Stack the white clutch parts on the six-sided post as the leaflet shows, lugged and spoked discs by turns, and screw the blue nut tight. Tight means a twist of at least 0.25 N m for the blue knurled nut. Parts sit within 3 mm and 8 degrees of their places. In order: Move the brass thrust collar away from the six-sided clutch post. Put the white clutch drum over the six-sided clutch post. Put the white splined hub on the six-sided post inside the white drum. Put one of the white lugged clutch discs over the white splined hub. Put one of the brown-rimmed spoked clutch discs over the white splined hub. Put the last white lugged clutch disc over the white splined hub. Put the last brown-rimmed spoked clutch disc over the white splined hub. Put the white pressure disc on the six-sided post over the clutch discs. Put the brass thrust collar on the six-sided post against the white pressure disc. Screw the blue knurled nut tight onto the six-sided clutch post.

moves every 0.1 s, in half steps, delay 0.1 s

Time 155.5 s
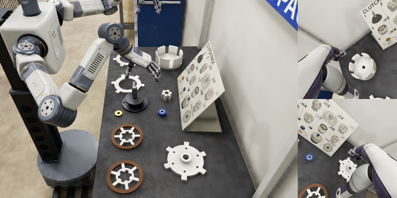C542 R497652451500600500600500503096t515488623i521606624m504606625r487607622l472604602e427651401 L502645589500600500400500497096t515512623i521394624m504394625r487393622l472396602e441654635

hold
B500495502
B500484509
B501468517
B501453524
B499443529
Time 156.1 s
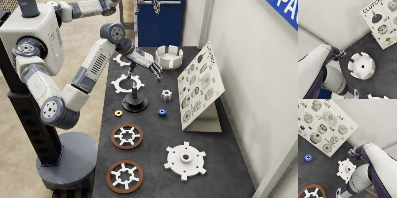C542 R499651449500600499600500506096t515488623i521606624m504606625r487607622l472604602e430651396 L500645586500600499400500494096t515512623i521394624m504394625r487393622l472396602e439654631

B498439531
B498442530
B497452525
B496465519
B498481510
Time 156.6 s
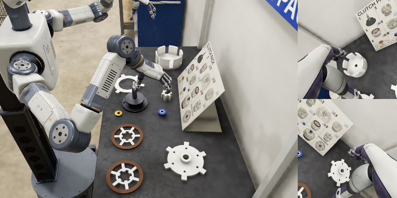C542 R507652433500600500599500516096t515488623i521606624m504606625r487607622l472604602e443651375 L494645570500600500401500484096t515512623i521394624m504394625r487393622l472396602e429654610

hold
hold
hold
hold
hold
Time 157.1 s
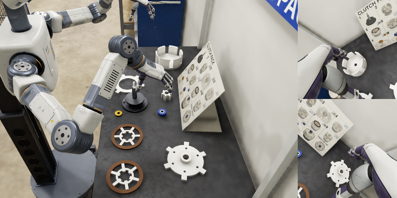C542 R508651433500600500599500517096t515488623i521606624m504606625r487607622l472604602e446651372 L494645570500600500401500483096t515512623i521394624m504394625r487393622l472396602e427654606

hold
hold
hold
hold
hold
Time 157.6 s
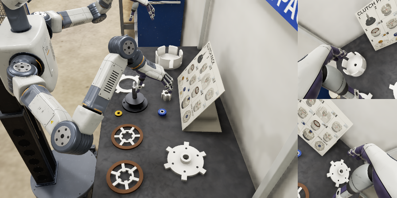C542 R508652432500600500599500517096t515488623i521606624m504606625r487607622l472604602e446651372 L494645569500600500401500483096t515512623i521394624m504394625r487393622l472396602e427654606

hold
Lr500503501
Li501500500m501500500r500525500l501510505
Li502500500m502500500r501555484l504540505
Lr502559458l507562484
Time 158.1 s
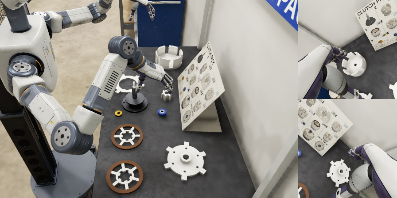C542 R508652432500600500599500517096t515488623i521606624m504606625r487607622l472604602e446651372 L494645569500600500401500483096t515512623i522395624m505394625r487409623l472401605e427654606

Li502500500r502539446l506552457
Ll503525456
Lr501502484l500503472
Lr501500496l500500493
Ll501500498
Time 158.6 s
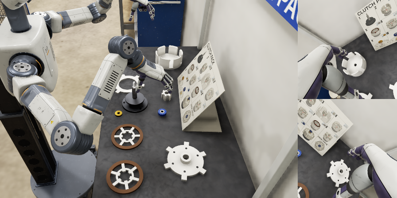C542 R508652432500600500599500517096t515488623i521606624m504606625r487607622l472604602e446651372 L494645569500600500401500483096t515512623i524395624m506394625r490460567l478461562e427654606

Rr500498500 Ll501500498
Ri501500500m501500500r500475500l501490505 Ll501500498
Ri502500500m502500500r501445484l504460505
Rr502441459l507438484 Ll500500499
Ri502500500r502461446l506448457
Rr502487462l503475456
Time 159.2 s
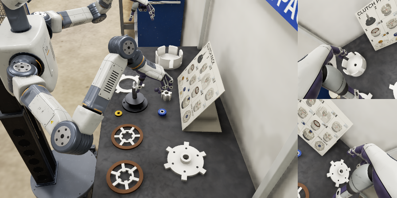C542 R508652432500600500599500517096t515488623i523605624m506606625r489545594l477551599e446651372 L494645569500600500401500483096t515512623i524395624m506394625r491460566l479462560e427654606

Rl500497472
Rr500500495l500500493
Rr500500498l501500498 L500502497t500494501i500509501m500507500
Rl501500498 L495512486500502500500t500488501i500515501m500512500e494500505
Rl501500498 L490526468500508500500t500487501i500514500m500512500e487496512
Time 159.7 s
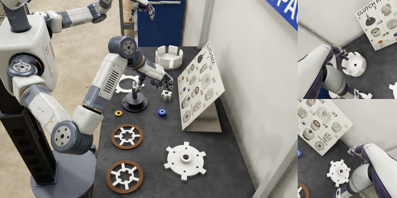C542 R508652432500600500599500517096t515488623i524605624m506606625r490540566l479538562e446651372 L494645569500600500401500483095t515509624i524400625m506398625r491460566l479461560e427654606

L481544441500514500500t500487500i500511500m500512500e479494519
Rl500500499 L473560418500522500500t500488500i500510500m500512500e482492516
L467570402500528500500t500494500i500506500m500511500e493510504
L467572397499532501500t500494500i500504500m500505500e506530489
L465572391499538501500t500498500i500501500m501500500e515540478
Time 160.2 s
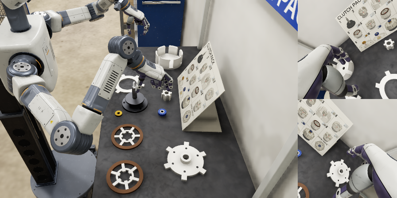C542 R508651432500600500599500517096t515488623i524605624m506606625r490540566l479539560e446651372 L487660548500600501400500504059t515491624i524417625m506417625r491460566l479461560e424656608

L463570392499540501500t500491500i500505500m500503500r499500498l500499499e515542478
L463568392499542499500t499500500i500501500m500501500r499500500l500499500
L463566395499542499500t500493500i500504500m500505500r500500499l500500499
L459568394500544500500t500502500i500498500m500501500r500500501l500500501
L460570395499544501500
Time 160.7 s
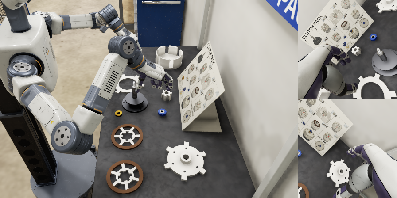C542 R508651432500600500599500517096t515488623i524605624m506606625r490540566l479539560e446651372 L478676523500600501407500536050t515485624i524421625m506420625r490460566l479461559e428664602

L462574397499544501500t500503500m500499500e516560450
L464580400499544501500m500499500e512564448
L468588407500542500500
L474592413499540499500
L481598417499536499500
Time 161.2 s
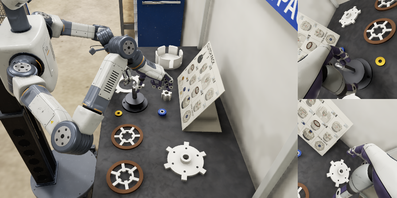C542 R508652432500600500599500517096t515488623i524605624m506606625r490540566l479539560e446651372 L469697498500600501427499568054t515488624i524419625m506419625r490460566l478461560e432678590

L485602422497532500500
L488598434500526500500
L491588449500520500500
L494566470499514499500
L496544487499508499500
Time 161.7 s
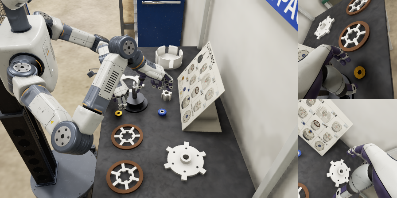C542 R508652432500600500599500517096t515488623i524605624m506606625r490540566l479539560e446651372 L465720481500600501446499584054t515488624i524419625m506419625r490460566l478461560e431690579

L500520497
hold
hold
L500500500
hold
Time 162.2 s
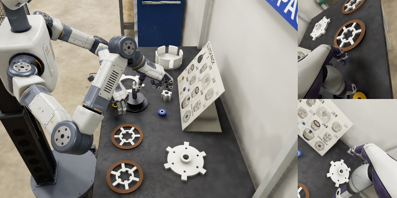C542 R508652432500600500599500517096t515488623i524605624m506606625r490540566l479539560e446651372 L465724480500600500448500585054t515488624i524419625m506419625r490460566l478461560e429692578

hold
hold
R504510513500498500500t500509501i500488501m500491500 L498488504500508500500
R507522529t500512501i500485501m500488500 L495476510500518500500
R515542557500494500500t500513501i500487500m500488500 L491472525500532500500
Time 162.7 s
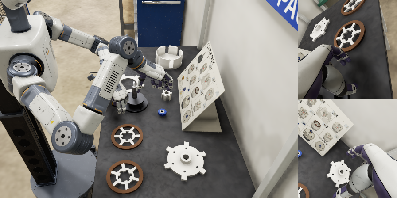C542 R508653434500600500598500518092t515493624i524598626m506601625r490540566l479539560e446652373 L465723480500600500451500587054t515488624i524419625m506419625r490460566l478461560e430692579

R521556579500490500500t500511500i500496500m500489500 L487480539500542500500
R526568596500486500500t500506500i500496500m500495500 L486488543499546501500
R527570600500484500500t500504500m500495500 L487494539500544503500
R527572600500482500500t500506500i500496500r500500499 L487500536501542501500
R526572599501480499500t500501500i499500500m501500500r499500500 L489504538500544500500
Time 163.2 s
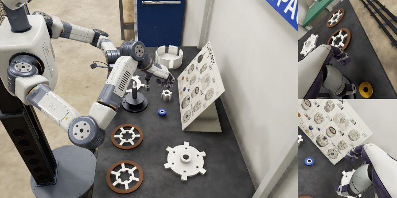C542 R514670458499600500595501530066t515506624i524587625m506588625r490540566l479539560e456660386 L461719490500600500488500599054t515488624i524419625m506419625r490460566l478461560e429684588

R524572600501478499500i500501500m501499500r499500500 L489510541500546500500
R526572604501478499500i500501500r500500501 L490516542500546500500
R527570600501478499500m500499500e526536572 L492522529500536500500
R527572600501478499500e521536573 L497526517500522503500
R527576597500480500500e517534574 L497518506501512501500
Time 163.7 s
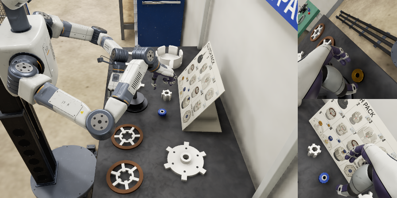C542 R521686481499600500589501546066t515506624i524588625m507587625r490540566l479539560e462667399 L459723498501600500520500598054t515488624i524419625m506419625r490460566l478461560e427683592

R526578596501480499500
R525582594500482497500
R525584592500482497500
R522580577501486499500
R519576562501490499500
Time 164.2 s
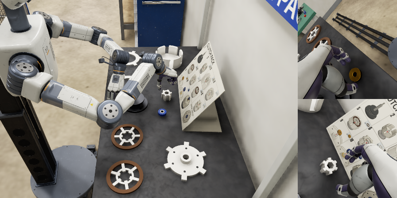C542 R527707505500600499580501560066t515506624i524588625m507587625r490540566l479539560e466674419 L459724498500600500523500597054t515488624i524419625m506419625r490460566l478461560e427683591

R511560539501494499500
R505538517
R503518503
R501506499
R500502500500500500500
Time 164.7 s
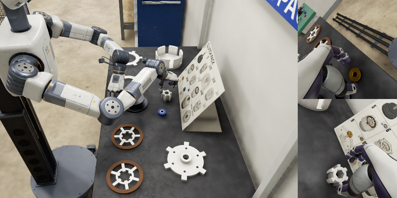C542 R529718512500600500578500563066t515506624i524588625m507587625r490540566l479539560e465678427 L459724498500600500523500597054t515488624i524419625m506419625r490460566l478461560e427683591

R500500500
R500502500 L500502500
R500516500e494514503 L500512500
R500532500e491518502 L499524501
R500540500e496510498 L499530501
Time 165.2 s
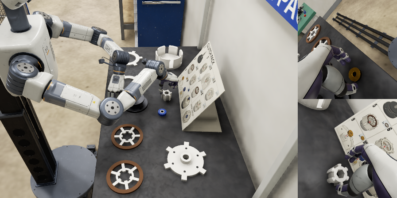C542 R529720512500600500578500563066t515506624i524588625m507587625r490540566l479539560e465679428 L459726498500600500523500597054t515488624i524419625m506419625r490460566l478461560e427684591

R501536499e502496496 L500528503
R501528499e502496496 L500520500
R500516500t500506500i500494500m500494500 L501512499t500494500i500506500m500506500
R500508500t500512500i500488500m500488500 L500508500t500488500i500512500m500512500
R500504500t500512500i500488500m500488500 Lt500488500i500512500m500512500
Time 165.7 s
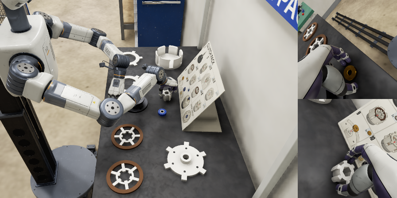C542 R529727512500600500578500563060t515509624i524584625m507584625r490540566l479539560e464679427 L459731499500600500523500597049t515485624i524422625m506422625r490460566l478461560e426686591

R500502500t500503500i500499500m500498500r500500499 L500502500t500497500i500502500m500502500
Rt501515498i499494499m500493498r500500498l500501498 Lt501486497i499505499m500506498r500499498l501500498
Rt502529493i499487498m499487496r500500497l501500497 Lt502473492i498511497m500512495r500500497
Rt503538488i498480496m499481494r500500497l501500497 L500500500t503466487i498516495m499516493l501500497
R500494500t503533489i499482496m499483494r500500497l501501497 L500494500t503470489r500500497
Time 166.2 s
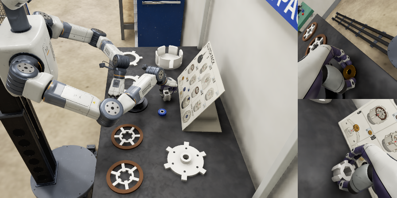C542 R529728512500600500578500563042t515519624i523577625m506576625r490540564l479539557e464680427 L458732499500600500523500597031t515475624i523429625m506429625r490460564l479461558e426686591

R499486499t502531490m500482495r500500497l501500497 L501484504500498500500t503470489i498518495m499518494r500500497l501500497
R499470493500504500500t502527493i499484497m500485496r500500497l500500498 L509466516500496500500t502472490i498517496m500517495r500500497
R498460486500508500500t501523495i499487498m499488497r500500497l500500498 L520450533500492500500t502473491i499516496m501516495r500500497l500500498
R498462486500510500500t501516497i499490499m499496499r500501497l500500498 L537440558500486500500t502475492i499514497m501514495r500500497l500500498
R496476487500508500500t501508499i500495500m499500501l500501498 L552444580500482500500t501479493i499511497m500511496l500500498
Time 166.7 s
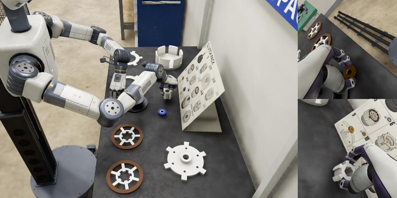C542 R529722510500600500580500560038t515520624i524576625m506572624r490540560l479539554e465678426 L461724503500600500519500598030t515475624i524430625m506430625r490460560l479461554e426684593

R497486494t501506499m500501500r500501498l500501498 L568460595500478500500t501482495i498509498m499510497r500499497l500499498
Rt501505499i500495499r500501498 L575478596500476500500t500484496i499508498m499509497l500499498e482470536
Rt501504499i499496499r499501499l500501500 L581488594500474500500t500485496e488472528
Ri499494499r499502500 L586492593500472500500i499507498m500508497r500499499l500499499
Rt502507499i499493499m500499500 L587502591500472500500t501484496
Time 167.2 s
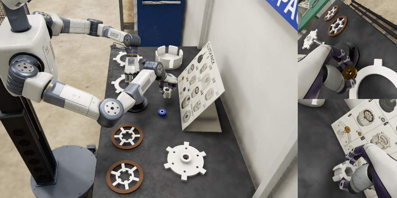C542 R528719509500600500581500558041t515519624i524577625m506573624r490541557l478541552e465677424 L480716527500600500499500600031t515476624i524431625m506430625r490459557l478460552e422676603

Rt502512498i499491499m500497500 L586506590500474500500t501482495i499508498m500510497r499498499l500499499
Rt502514498m500496500r500501499l500501499 L584520588501474499500t502479495i499510498m500511497
Rt501515497i499490498m500495499 L582532582501478499500t502477493i499511497m500512496
Rt501513498 L571548571501482499500
Rt501512498i499491499m500497499r500500499 L555554553501486499500t502478494r500499500
